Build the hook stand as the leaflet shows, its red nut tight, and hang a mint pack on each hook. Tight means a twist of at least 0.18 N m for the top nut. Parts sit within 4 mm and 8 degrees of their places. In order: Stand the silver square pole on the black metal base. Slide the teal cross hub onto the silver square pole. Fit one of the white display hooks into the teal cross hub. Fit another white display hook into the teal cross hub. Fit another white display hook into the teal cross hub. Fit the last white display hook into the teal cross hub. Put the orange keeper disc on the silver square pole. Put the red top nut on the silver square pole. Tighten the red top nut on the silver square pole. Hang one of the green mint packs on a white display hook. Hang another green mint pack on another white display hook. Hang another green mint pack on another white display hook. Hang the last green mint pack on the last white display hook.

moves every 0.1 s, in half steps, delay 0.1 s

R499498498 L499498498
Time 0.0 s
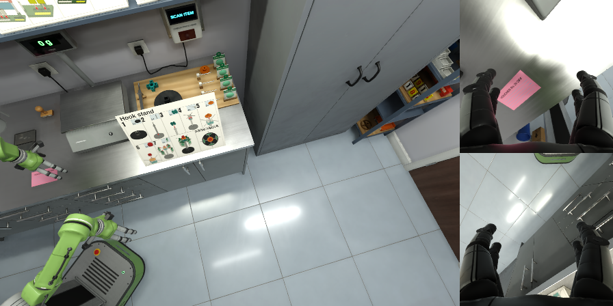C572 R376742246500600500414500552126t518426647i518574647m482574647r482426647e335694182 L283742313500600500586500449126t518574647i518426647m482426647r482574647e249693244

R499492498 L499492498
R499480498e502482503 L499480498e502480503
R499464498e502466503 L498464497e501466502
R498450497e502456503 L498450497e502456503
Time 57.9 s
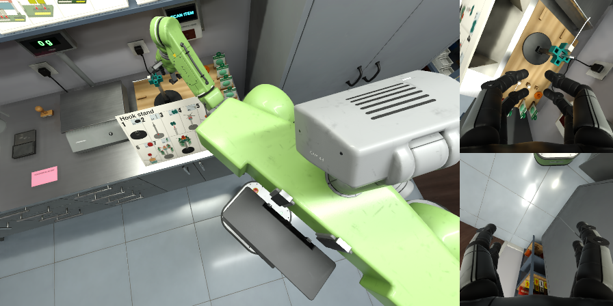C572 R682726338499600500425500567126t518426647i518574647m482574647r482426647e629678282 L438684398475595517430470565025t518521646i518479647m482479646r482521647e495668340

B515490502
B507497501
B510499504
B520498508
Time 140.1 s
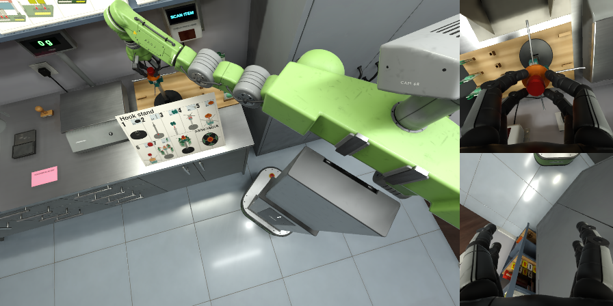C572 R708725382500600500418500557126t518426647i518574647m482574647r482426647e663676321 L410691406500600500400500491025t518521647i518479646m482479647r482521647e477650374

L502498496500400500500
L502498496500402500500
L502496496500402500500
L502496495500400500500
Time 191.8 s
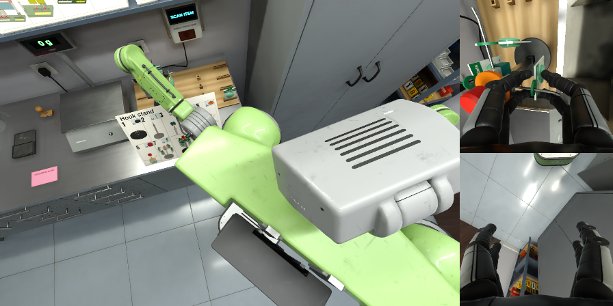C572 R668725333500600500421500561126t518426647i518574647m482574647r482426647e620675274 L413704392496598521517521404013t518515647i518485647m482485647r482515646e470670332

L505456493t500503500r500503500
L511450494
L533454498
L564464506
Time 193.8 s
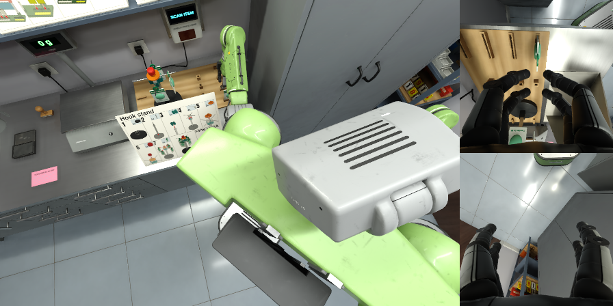C572 R668725333500600500421500561126t518426647i518574647m482574647r482426647e619675274 L489719412484599495528500404020t518518647i518482647m482482647r482518646e506674340

L528522505
hold
L501500496501500498500
L499498497
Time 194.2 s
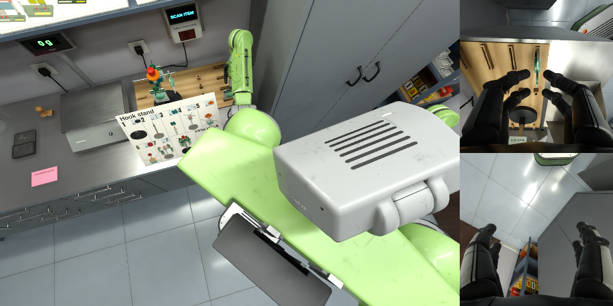C572 R668725333500600500421500561126t518426647i518574647m482574647r482426647e619674274 L496725414483598495528500404020t518518647i518482647m482482647r482518646e509676341

hold
hold
L496518494
L493538491
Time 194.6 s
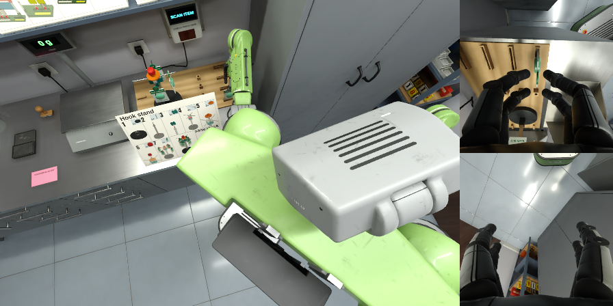C572 R668725333500600500421500561126t518426647i518574647m482574647r482426647e619674274 L496725414484599496528500404020t518518647i518482647m482482647r482518646e509676341

L491544490
L490538492
L495520496
L499506497
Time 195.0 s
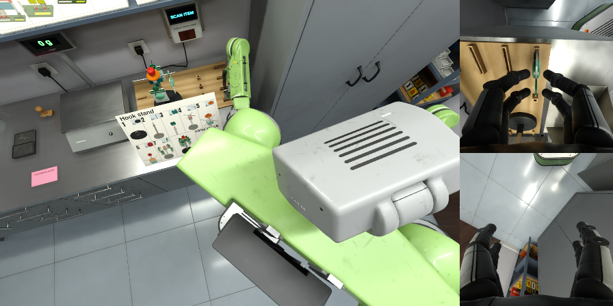C572 R668725333500600500421500561126t518426647i518574647m482574647r482426647e619674274 L494735413484599495528500404020t518518647i518482647m482482647r482518646e508681339

hold
L500498496500500500500
Lt500497500i500503500m500504499r500498500
Lt500495500i500505500m500506499r500496500
Lt500495500i500505500r500496500
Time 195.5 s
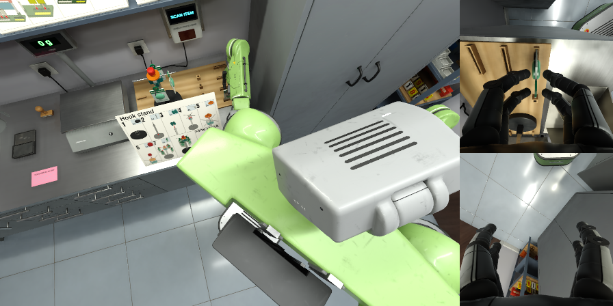C572 R668725333500600500421500561126t518426647i518574647m482574647r482426647e619674274 L494735413484599495528500404017t518517647i518483647m482484647r482517646e508682339

Lt500495500i500505500m500505500r500496500
Lt500495500i500505500m500504500r500495500
Lt500495500i500505500m500504500
Lt500495500i500506500m500505500r500495500
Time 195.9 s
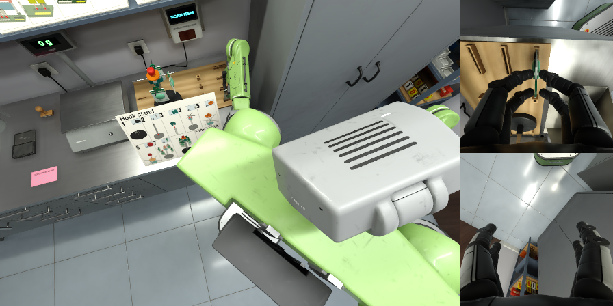C572 R668725333500600500421500561126t518426647i518574647m482574647r482426647e619674274 L494735413484599495528500404005t519510647i518489647m482490646r482512646e508682339

Lt500495500i500506500m500505500r500495500
Lt500499500i500501500m500505500r500495500
Lt500498499i500503499m500501500r500499500
Lt500488494i500517491m500515492r500486493
Lt500478488i500531481m500529482r500472483
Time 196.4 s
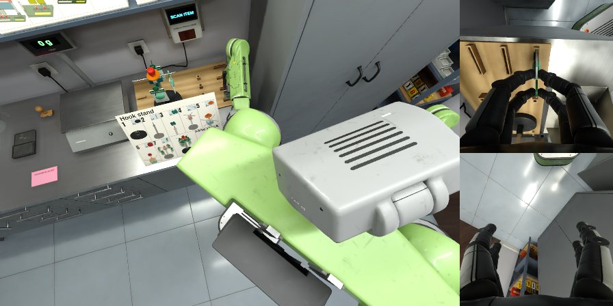C572 R668725333500600500421500561126t518426647i518574647m482574647r482426647e619674274 L494735413484599495528500404001t519508648i518491648m482492647r482509647e508682339

L501498498t500472482i500539472m500537473r500463474
Li500538473
hold
Lr500465476
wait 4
L500496496
L500486496
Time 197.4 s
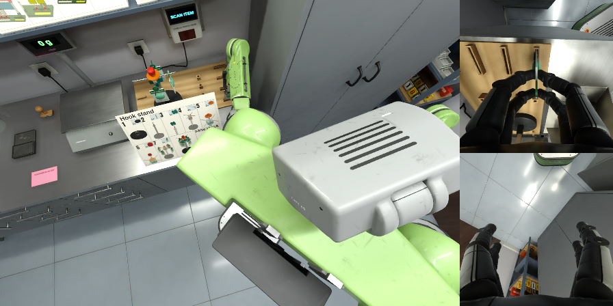C572 R668725333500600500421500561126t518426647i518574647m482574647r482426647e619674274 L494735413484599495528500404000t519506646i518493646m482494646r482507646e508682339

L501474498
L501468498
L500466496
L499464497
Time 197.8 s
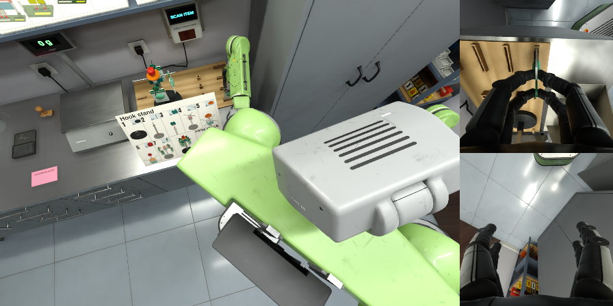C572 R668725333500600500421500561126t518426647i518574647m482574647r482426647e619674274 L494731413484599495528500404000t519506646i518493646m482494646r482507646e508679340

L501470498
L501482498
hold
L500498496
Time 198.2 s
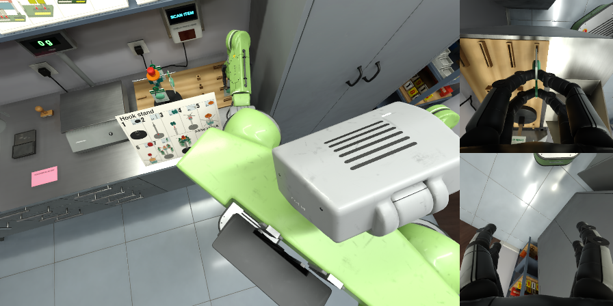C572 R668725333500600500421500561126t518426647i518574647m482574647r482426647e619674274 L494725413484599495528500404000t519506646i518493646m482494646r482507646e508676340

hold
L497494497
L489476496500506500500
L478454491501514498500
L464432488504522500500
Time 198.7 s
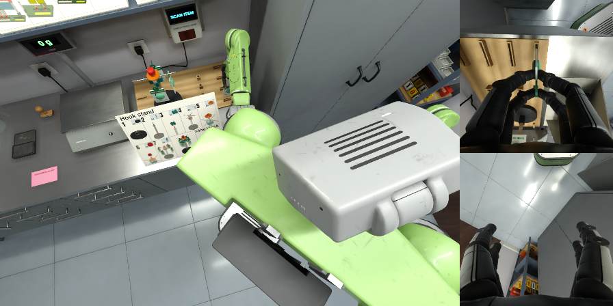C572 R668725333500600500421500561126t518426647i518574647m482574647r482426647e619674274 L494724413484599495527500404000t519506646i518493646m482494646r482507646e508675340

L454416486509526499500
L450414484516526502500
L450420484523524507500
L450424484525524512500
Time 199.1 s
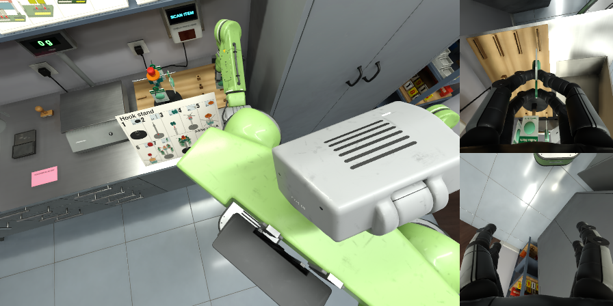C572 R668725333500600500421500561126t518426647i518574647m482574647r482426647e619674274 L484706411484598506508507401000t519506646i518493646m482494646r482507646e505671335

L448426484523524513500
L440424483519526516500
L433424484516526519500
L429424484510526519500
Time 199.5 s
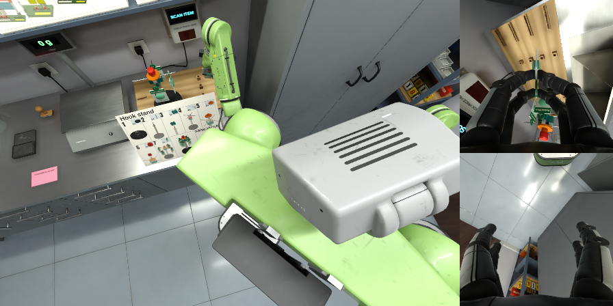C572 R668725333500600500421500561126t518426647i518574647m482574647r482426647e619674274 L472690409477594527487525404000t519506646i518493646m482494646r482507646e502674330

L424426485505526519500
L421430483501526520500
L417434482496526520500
L412438482493524519500
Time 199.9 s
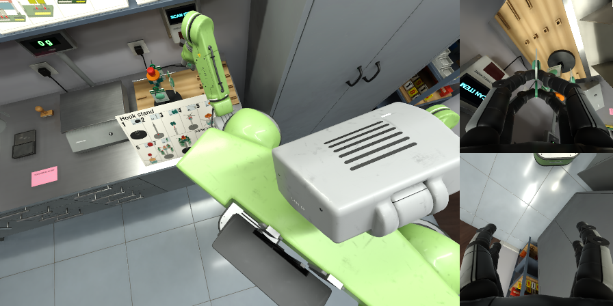C572 R668725333500600500421500561126t518426647i518574647m482574647r482426647e619674274 L455674406471588537464526410000t519506646i518493646m482494646r482507646e495671331

L410442483490524515500
L409450485484524509500
L410458488478524502500e435438532
L410466488475524499500
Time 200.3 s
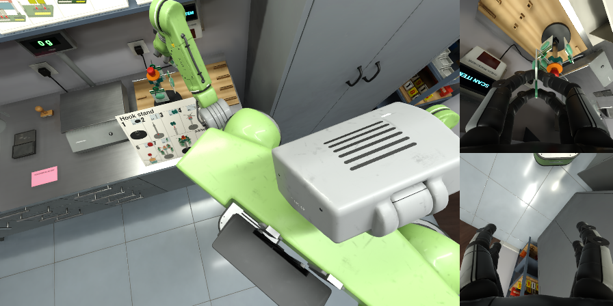C572 R668725333500600500421500561126t518426647i518574647m482574647r482426647e619674274 L437663404469588536448516416000t519506646i518493646m482494646r482507646e484660336

L410472488474524494500
L410484488476524490500
L408490487478524489500
L406502488481526488500
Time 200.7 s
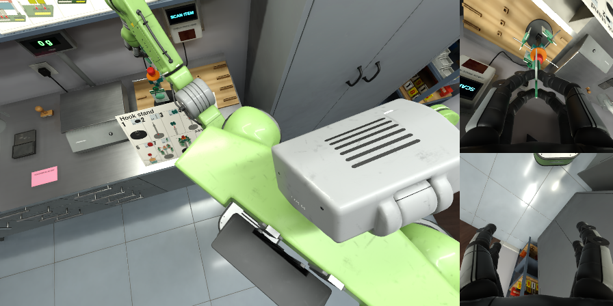C572 R668725333500600500421500561126t518426647i518574647m482574647r482426647e619674274 L415656401480596521431501428000t519506646i518493646m482494646r482507646e469643342

L404516487484526487500
Re501502503 L408536489490528492500e433464512
L415556492496528499500
L431572496501528503500
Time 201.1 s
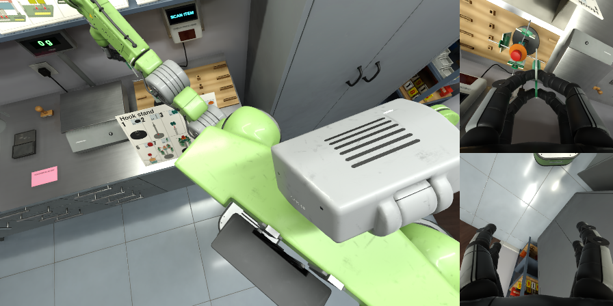C572 R667725333500600500421500561126t518426647i518574647m482574647r482426647e619674274 L395660399493599511418501443000t519506646i518493646m482494646r482507646e452630346

L449586499503528503500
L465592501503526503500
L481594503503526503500
L494592504505524504500
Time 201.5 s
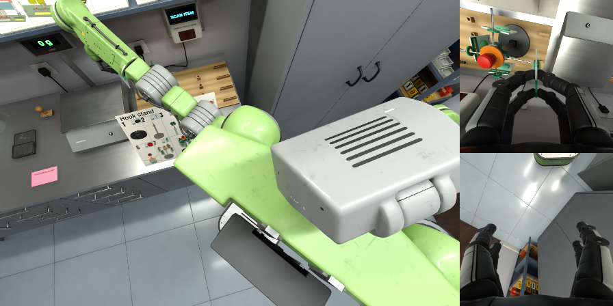C572 R668725333500600500421500561126t518426647i518574647m482574647r482426647e620674274 L382677399496599512407501462000t519506646i518493646m482494646r482507646e444638347

L502586505505520504500t500474484r500465475
L507570503503514503500
L510552502501508503500
L513540501
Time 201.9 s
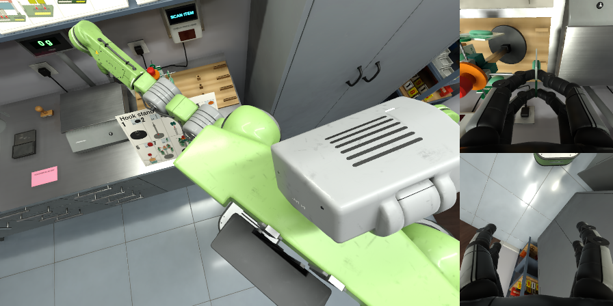C572 R668725333500600500421500561126t518426647i518574647m482574647r482426647e620674274 L381695400496599515403500477000t519506646i518493646m482494646r482507646e445651346

L512530498
L508516497
hold
hold
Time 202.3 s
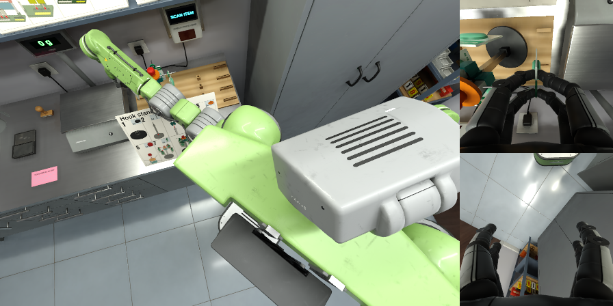C572 R668725333500600500421500561126t518426647i518574647m482574647r482426647e620674274 L383703401496599515402499478000t519506646i518493646m482494646r482507646e446657345

hold
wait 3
L502498494
hold
hold
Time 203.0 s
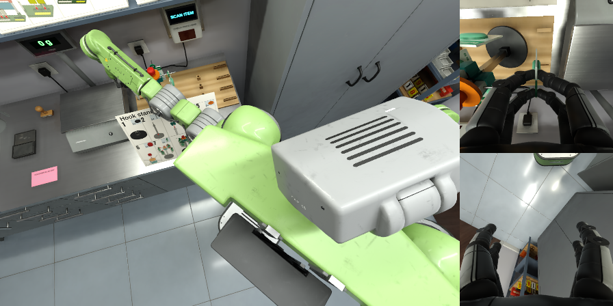C572 R668725333500600500421500561126t518426647i518574647m482574647r482426647e620674274 L384703401496599515402499478000t519506646i518493646m482494646r482507646e446657345

hold
L506496496500498500500
L510494496499494497500
L514496497500496496500
L518498499501498492500
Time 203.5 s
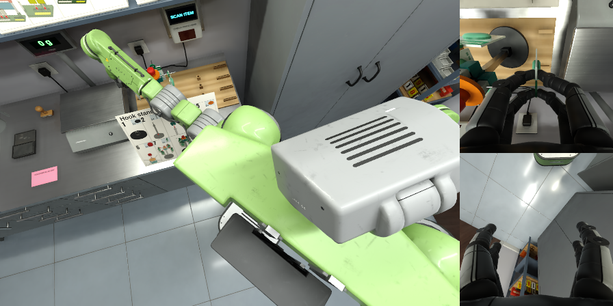C572 R668725333500600500421500561126t518426647i518574647m482574647r482426647e620674274 L385702400496599515403500476000t519506646i518493646m482494646r482507646e447658345

L518502499501500492500
L515502500503500493500
L513502499503500493500
L513500499504500491500
